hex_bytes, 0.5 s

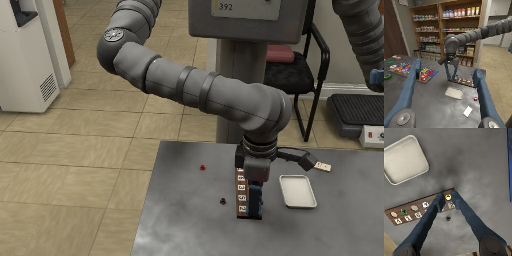R 135 576 495, 5 100 -1, -25 0 -97, 15. L 411 326 578, -94 7 -33, -31 20 93, 124. Camera 600, 0 59 81, 100 1 0

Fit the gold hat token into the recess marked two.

7E27D16137DC9D47FB9F8800800800800800800000
